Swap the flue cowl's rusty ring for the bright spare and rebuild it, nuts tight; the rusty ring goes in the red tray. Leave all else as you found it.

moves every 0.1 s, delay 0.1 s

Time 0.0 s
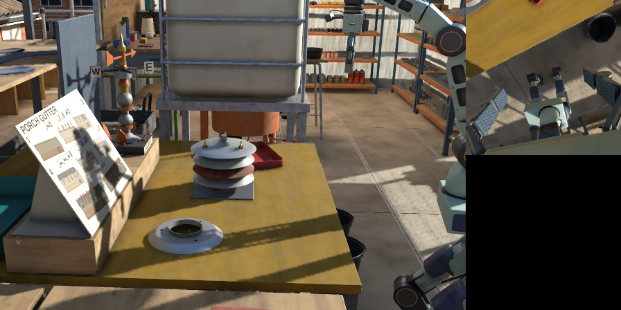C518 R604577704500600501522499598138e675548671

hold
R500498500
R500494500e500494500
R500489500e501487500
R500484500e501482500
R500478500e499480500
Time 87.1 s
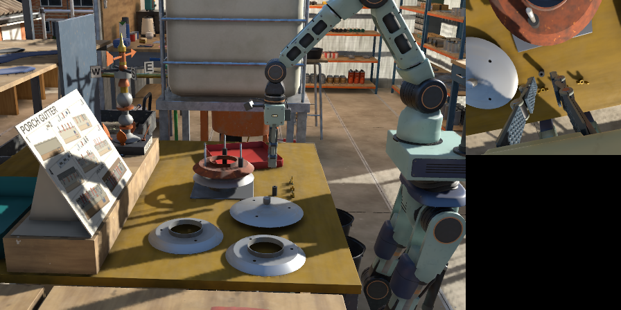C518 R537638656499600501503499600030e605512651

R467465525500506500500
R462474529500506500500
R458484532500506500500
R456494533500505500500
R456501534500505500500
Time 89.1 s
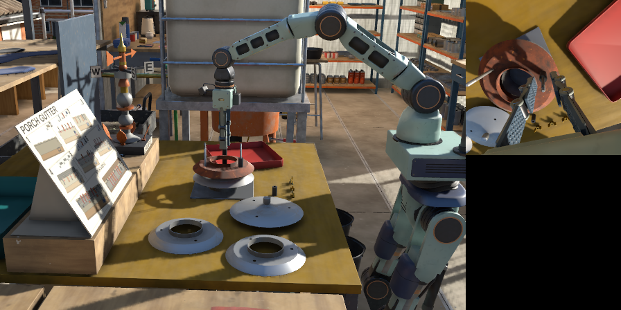C518 R500636685500600501520499598030e579536662

R500507500
hold
hold
R500500500500500500477
R500500500
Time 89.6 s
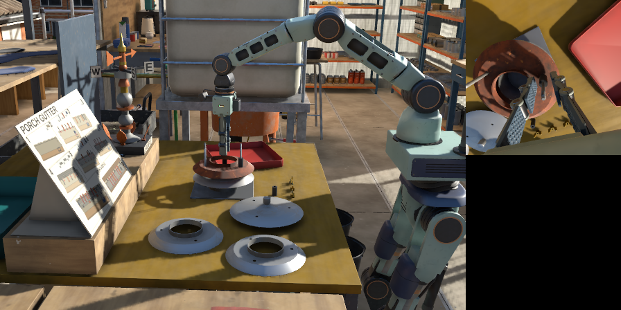C518 R500640684500600501520499598030e578537662

hold
hold
hold
hold
R500498500
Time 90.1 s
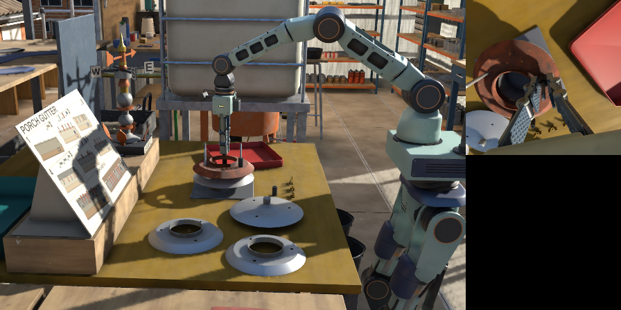C518 R500640684500600501520499598015e578537662

R500492500
R500485500
R500475500
R500468500
R501464500
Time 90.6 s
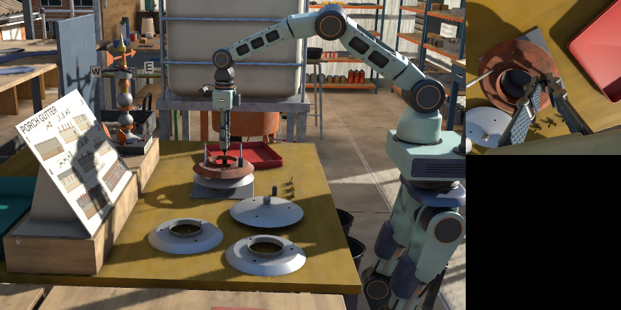C518 R500634684500600501520499598015e580535662

R501465500
R501469499
R504475499
R518485497
R532493495
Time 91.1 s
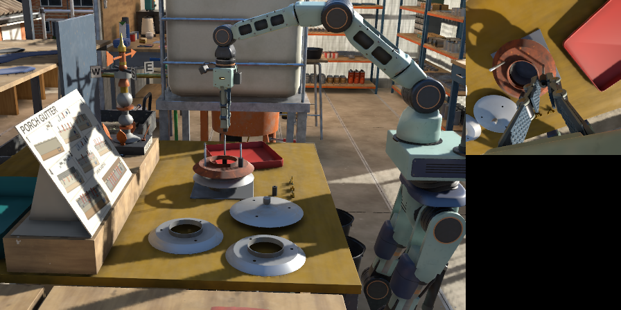C518 R501617684500600501520499598015e584529662

R542503493
R545512493
R544522493
R542529494
R538534494
